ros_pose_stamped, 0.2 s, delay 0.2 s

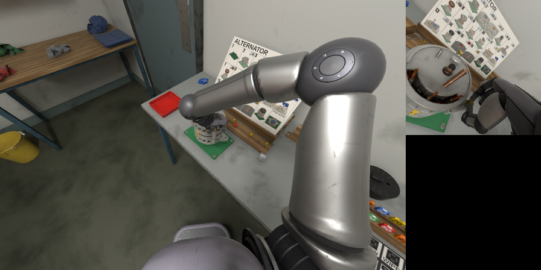R 468 -92 153, 0 0 -100, 34 -94 0, 3, tips 15 26 90, 15 47 93, 5 36 55, -8 34 50. Base. Head -6 54. Camera 122 -8 613, 58 -6 -81, -10 -100 0
pose: {position: {x: 0.4679, y: -0.0924, z: 0.1534}, orientation: {x: 0.985, y: 0.171, z: 0.001, w: 0.002}}
gripper: {position: 0.0032}
thumb: {thumb_x: 0.0146, thumb_y: 0.0258, thumb_z: 0.0904}
index: {index_x: 0.0153, index_y: 0.0469, index_z: 0.0926}
middle: {middle_x: 0.0055, middle_y: 0.0363, middle_z: 0.0554}
ring: {ring_x: -0.0080, ring_y: 0.0342, ring_z: 0.0496}
base: {forward: 0.0000, left: 0.0000, turn_left: 0.000}
head: {pan: -0.098, tilt: 0.949}

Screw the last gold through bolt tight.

pose: {position: {x: 0.4685, y: -0.0914, z: 0.1527}, orientation: {x: 0.999, y: 0.044, z: 0.003, w: 0.002}}
gripper: {position: 0.0019}
thumb: {thumb_x: 0.0144, thumb_y: 0.0249, thumb_z: 0.0903}
index: {index_x: 0.0148, index_y: 0.0480, index_z: 0.0927}
middle: {middle_x: 0.0055, middle_y: 0.0363, middle_z: 0.0553}
base: {forward: 0.0001, left: -0.0001, turn_left: 0.000}
